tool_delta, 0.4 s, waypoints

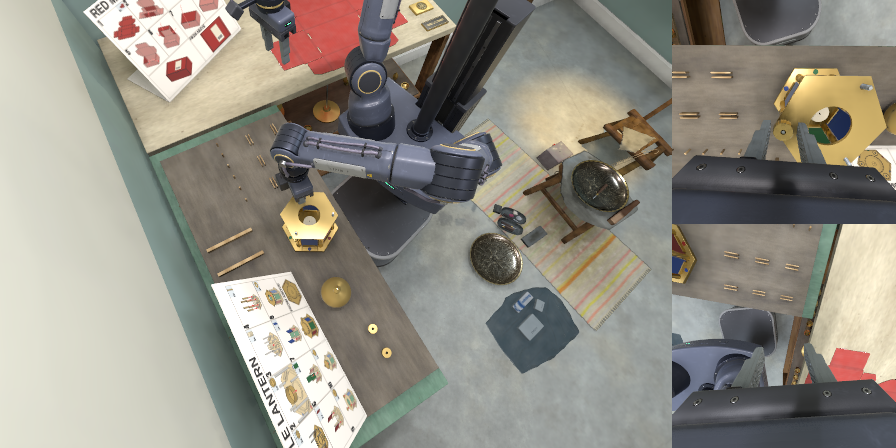R -119 604 679, 0 100 0, -71 0 71, 52. L -63 761 355, 0 100 0, 43 0 -90, 34. Base. Camera 908, 5 94 33, 100 -5 0

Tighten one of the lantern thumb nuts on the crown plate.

R500500500 L500500500500500427500 B500500500
